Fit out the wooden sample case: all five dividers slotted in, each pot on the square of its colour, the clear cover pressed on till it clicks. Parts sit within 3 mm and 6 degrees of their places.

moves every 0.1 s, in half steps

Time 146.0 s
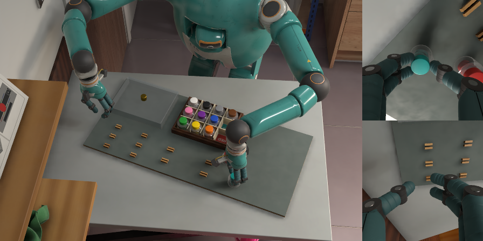C552 R423858539508600497591491460022t500480645i512519646m488518646e402813613 L533879488500600500463500593021t500518646i512480647m488480647e595822530

L500496500t500494498i500502499m500504499
L500480500t500490497i500505498m500507498
L500458502
L498432510i500506498
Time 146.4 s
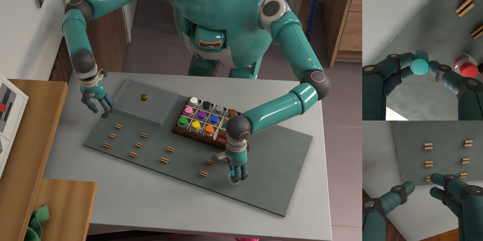C552 R423858539508600497591491460022t500480645i512519646m488518646e402813613 L533875488499600500463500593019t500516645i512480646m488480647e595820530

L497420526m500507498
L497438558
L496468588i500506498
L495490604t500492497i500507498m500508498
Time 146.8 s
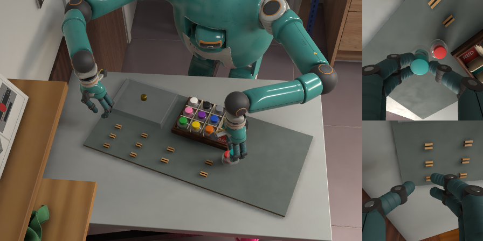C552 R423858539508600497591491460022t500480645i512519646m488518646e402813613 L533862503500600499463501593019t500516645i512480646m488480647e600815532

L493496608t500491497
L493500606t500490496i500508497m500509497
L493500606e516488507
L493500606
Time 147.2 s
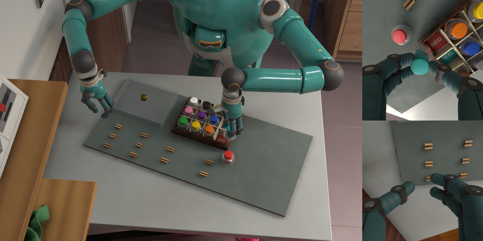C552 R423858539508600497591491460022t500480645i512519646m488518646e402813614 L531862527500600499463501593018t500516645i512481646m488480646e604813534

L495502602i500507498
L496516576
L496526548
L499522522
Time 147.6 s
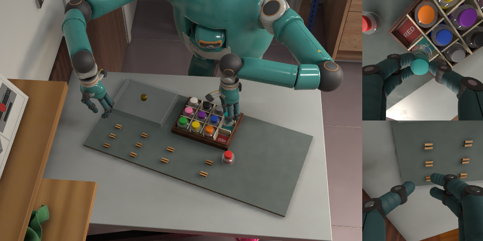C552 R423858539508600497591491460022t500480645i512519646m488518646e402813614 L531866542500600499463501593018t500516645i512481646m488480646e604814533

hold
L500500500502500502500
hold
hold
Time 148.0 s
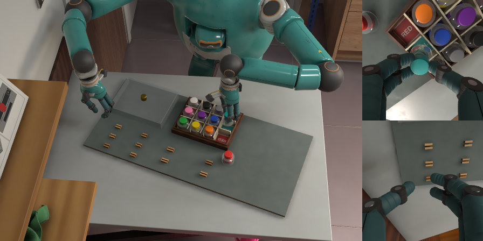C552 R423858539508600497591491460022t500480645i512519646m488518646e402813614 L531866542500600500463500593018t500516645i512481646m488480646e604814534

L498512500
L498526502
L500530502
L500528502
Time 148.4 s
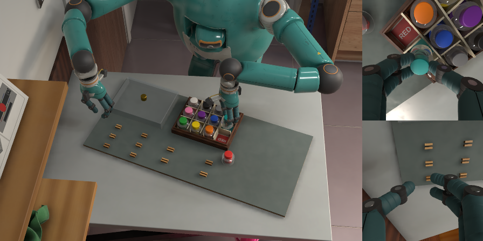C552 R423858539508600497591491460022t500480645i512519646m488518646e402813614 L530871542500600500463500593018t500516645i512481646m488480646e604816533

L500528502
L500528500
L500526500
L500524500
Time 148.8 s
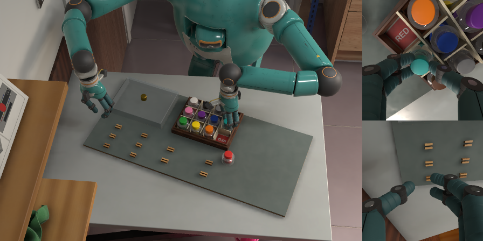C552 R423858539508600497591491460022t500480645i512519646m488518646e402813614 L530877542500600500463499593018t500516645i512481646m488480646e604819533

L500516500
hold
hold
Lt500493497i500506498m500506498
L500500500t500497499i500502499m500502499
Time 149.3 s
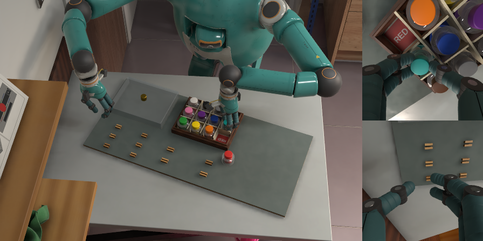C552 R423858539508600497591491460022t500480645i512519646m488518646e402813614 L530878542499600500463500593018t500516645i512481646m488481646e604820533

Lt500501500i500499500m500499500
Lt500502500i500497500m500498500
Lt500503500i500496500m500497500
L500496498t500504500i500495500m500496500
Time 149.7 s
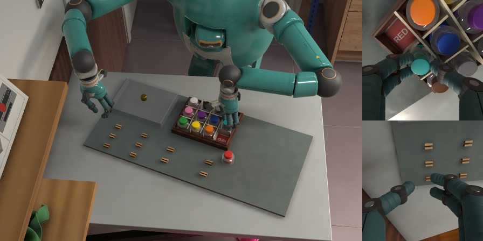C552 R423858539508600497591491460022t500480645i512519646m488518646e402813614 L530878542500600500463500593023t500519645i512479646m488479646e604820533

L500482498t500511500i500488501m500491500
L500466492i500487501m500494500
L500458466i500495501
L499464438i500501500
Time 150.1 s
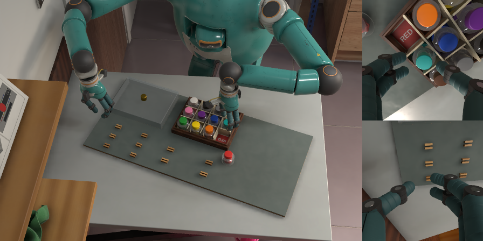C552 R423858539508600497591491460022t500480645i512519646m488518646e402813614 L530873541499600500463500593041t500528646i512469647m488472646e605817533

L498478418500500498500i500503500
L498494408e488494495
L497506404
L498512410
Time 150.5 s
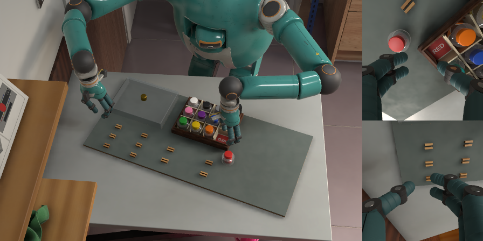C552 R423858539508600497591491460022t500480645i512519646m488518646e402814613 L530869520500600501463499593042t500530645i512471647m488472646e602816533

L499522434
L500530464
L501522484
hold
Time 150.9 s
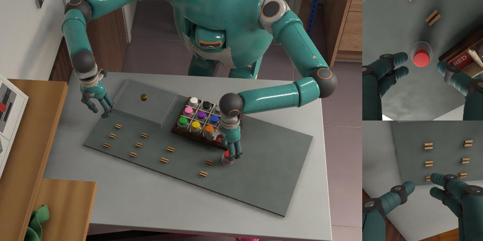C552 R423858539508600497591491460022t500480645i512519646m488518646e402813613 L530874510500600501463499593042t500530645i512471647m488472646e600819532

hold
hold
hold
hold
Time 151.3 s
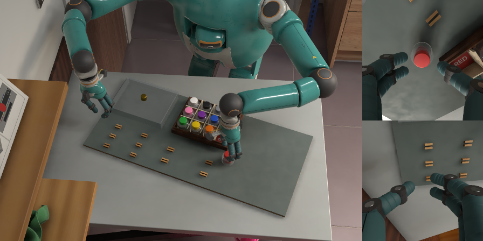C552 R423858539508600497591491460022t500480645i512519646m488518646e402813613 L530874510500600500463500593042t500530645i512471647m488472646e600819532

L500510500t500495500i500505500m500504500
L500522502
L500526502t500495500i500505500m500504500
L500522500t500495500i500505500m500504500
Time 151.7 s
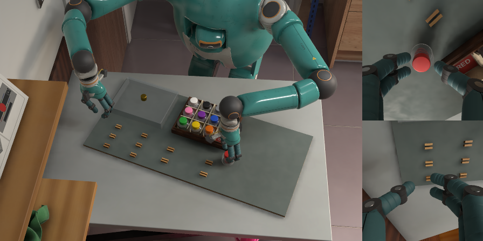C552 R423858539508600497591491460022t500480645i512519646m488518646e402813613 L530878510500600500463500593032t500525645i512476647m488475646e600821532

L500514500t500495500i500505500m500504500
Lt500495500i500505500m500504500
Lt500495500i500505500m500504500
Lt500495500i500505500m500504500
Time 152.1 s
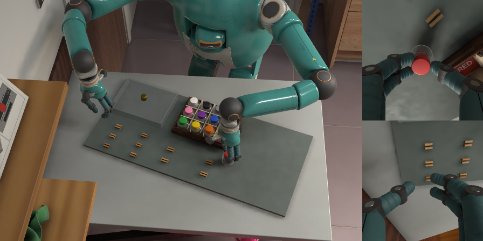C552 R423858539508600497591491460022t500480645i512519646m488518646e402813613 L530880510500600500463500593022t500519646i512481647m488480646e600822532

Lt500495500i500505500m500504500
Lt500499499i500501499m500499500
Lt500495498i500504498m500502499
L500498500t500491496i500507497m500506498
L500484500t500489496i500509497m500508497
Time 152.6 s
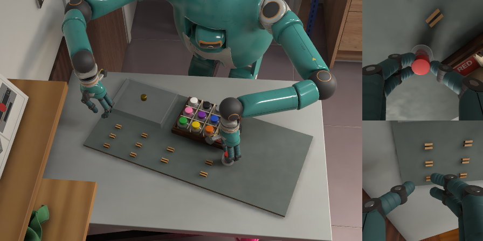C552 R423858539508600497591491460022t500480645i512519646m488518646e402813613 L530879510500600500463500593020t500518645i512482646m488480646e600821532

L500466500
L500446502
L498430508m500507498
L492436534
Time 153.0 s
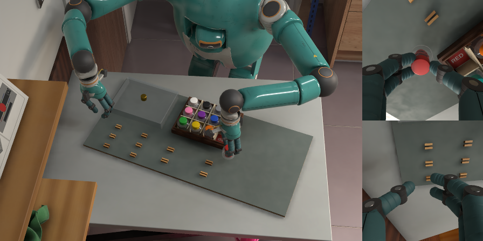C552 R423858539508600497591491460022t500480645i512519646m488518646e402813613 L530871510500600500463500593018t500517645i512482646m488481646e600817532

L487452561
L486476577
L484496579
L487516559
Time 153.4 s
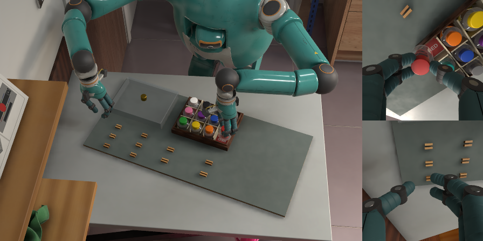C552 R423858539508600497591491460022t500480645i512519646m488518646e402813613 L527862526500600500463500593018t500517645i512482646m488481646e600815532

L494526536
L499520516e500504500
Le504494502
hold
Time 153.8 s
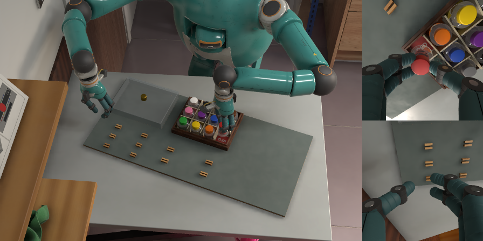C552 R423858539508600497591491460022t500480645i512519646m488518646e402813613 L526866531500600500463500593018t500517645i512482646m488481646e599815532

hold
hold
hold
L498512500
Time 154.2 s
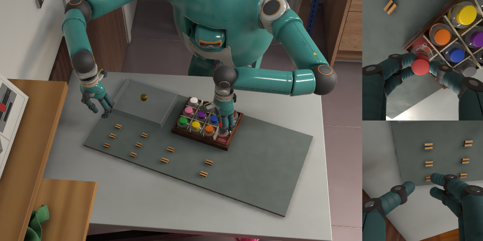C552 R423858539508600497591491460022t500480645i512519646m488518646e403813614 L526866531500600500463500593018t500517645i512482646m488481646e599815532

L496524500
L498530500
L500528500
L500528500
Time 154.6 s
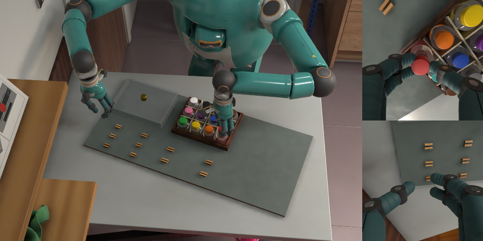C552 R423858539508600497591491460022t500480645i512519646m488518646e403813614 L525872531500600500463500593018t500517645i512482646m488481646e599818531

L500528500
L500526500
L500524500
L500514500
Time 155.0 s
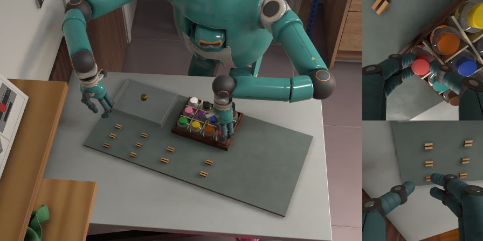C552 R423858539508600497591491460022t500480645i512519646m488518646e403813614 L525878530500600500463500593018t500517645i512482646m488481646e599821532

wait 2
Lt500493497i500506498m500505498
L500500500t500498499i500502499m500502499
Lt500501500i500499500m500499500
Lt500502500i500498500m500498500
Lt500503500i500497500m500497500
L500496500t500504500i500496500m500496500
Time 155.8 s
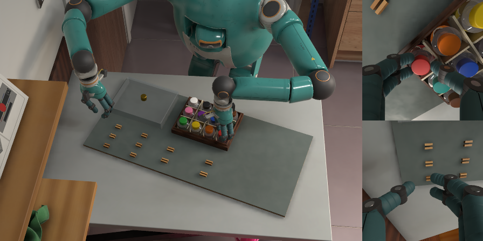C552 R423858539508600497591491460022t500480645i512519646m488518646e403813614 L525878531500600500463500593023t500520645i512480646m488479646e599821532

L500480500t500508500i500493500m500492500
L492462504m500495500
L465458522
L436464539m500500501
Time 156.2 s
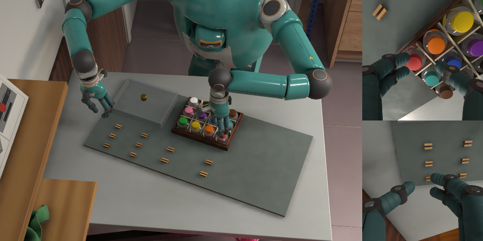C552 R423858539508600497591491460022t500480645i512519646m488518646e403813614 L520871534500600500463500593037t500527645i512474646m488473646e596819530

L420478550m500500501
L412492554
L411498556
L412498554e400502497
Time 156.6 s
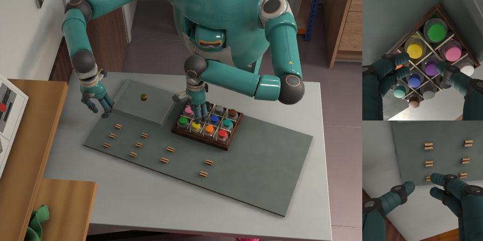C552 R423858539508600497591491460022t500480645i512519646m488518646e403813614 L504869544501600500463500593037t500528645i512473646m488473647e575821527

L412498554e404498503
L413498556
L413498556
L412500554
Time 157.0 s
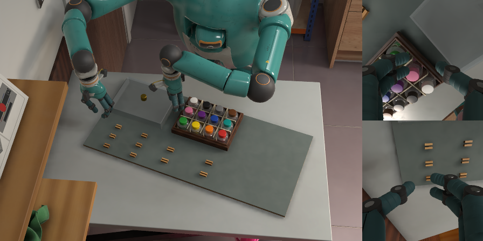C552 R423858539508600497591491460022t500480645i512519646m488518646e402813613 L482868557501600500463500593037t500528645i512473646m488473647e553821530

L412498554
L413498556
L414500554
L418506552
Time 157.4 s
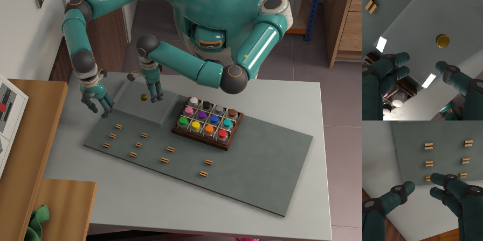C552 R423858539508600497591491460022t500480645i512519646m488518646e402813613 L463868569501600500463500593037t500528645i512473646m488473647e532820538

L436518541
L461526526498500502500
L482518511
hold
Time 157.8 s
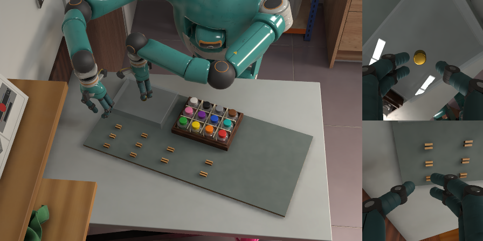C552 R423858539508600497591491460022t500480645i512519646m488518646e402813613 L455872574500600500463500593037t500528645i512473646m488473647e523821544

hold
hold
L500514498t500496500i500505500m500505500
L500526496
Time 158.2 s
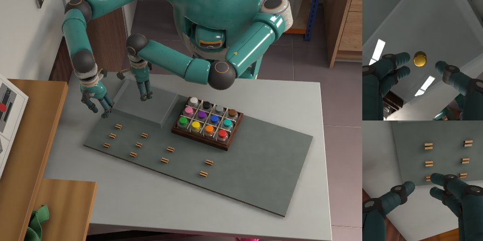C552 R423858539508600497591491460022t500480645i512519646m488518646e402813613 L455874574500600500463500593034t500526645i512475646m488475647e523822544

L502532496t500496500m500505500
L502528498t500496500i500505500m500505500
L500516498t500496500i500504500m500505500
Lt500496500i500505500m500505500
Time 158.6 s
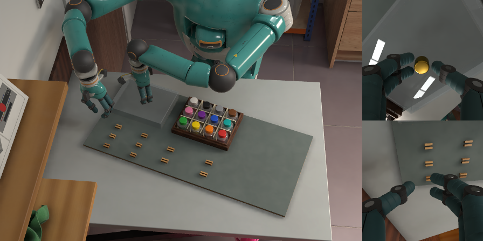C552 R423858539508600497591491460022t500480645i512519646m488518646e402813613 L456878573500600500463500593025t500522645i512480646m488480647e523824544

L500502500t500496500i500505500m500505500
Lt500496500i500505500m500505500
Lt500499500i500505500m500506500
Lt500501500i500505500m500506500
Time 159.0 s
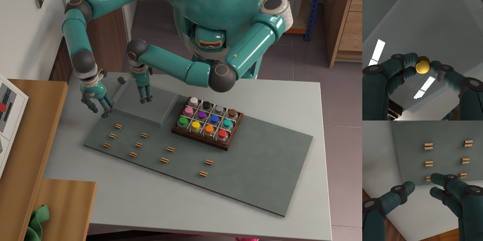C552 R423858539508600497591491460022t500480645i512519646m488518646e402813613 L456878573500600500463500593017t500519645i512486646m488484647e523824544

Li500505500m500506500
Li500505500m500506499
Li500505500m500507499
L500500500i500501500m500506500
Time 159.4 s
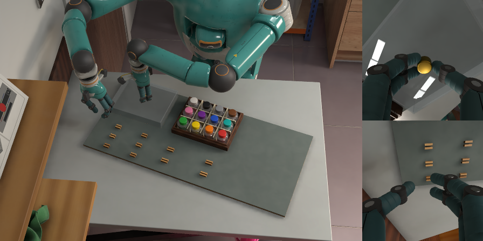C552 R423858539508600497591491460022t500480645i512519646m488518646e402813613 L456878573500600500463500593015t500521646i512490647m488490647e523824544

L500484500m500501500
L500464500t500487496i500509496m500508496
L500440500t500476489i500518491m500516491
L504426498t500476489i500519491m500518491
